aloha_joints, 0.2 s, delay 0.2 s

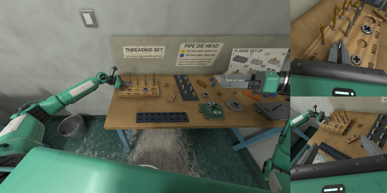R joints 30 40 13 127 -89 90 4, 500 -271 1167, 49 76 -42, 76 -61 -22, 109. L joints 50 52 -56 90 -73 41 -48, 699 226 917, 44 -75 -49, -86 -50 0, 7. Torso joints 622. Base. Head 9 47. Camera 133 13 1412, 67 11 -73, 16 -99 0
[0.879, 0.905, -0.975, 1.566, -1.276, 0.721, -0.837, 0.07, 0.528, 0.706, 0.226, 2.225, -1.545, 1.564, 0.066, 0.99, 0.622, 0.000, 0.000, 0.000, 0.157, 0.822]

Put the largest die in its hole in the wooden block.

[0.922, 1.042, -0.975, 1.700, -1.307, 0.745, -0.679, 0.20, 0.596, 0.736, 0.066, 2.024, -1.722, 1.566, -0.037, 0.57, 0.620, 0.000, 0.000, 0.000, 0.157, 0.821]
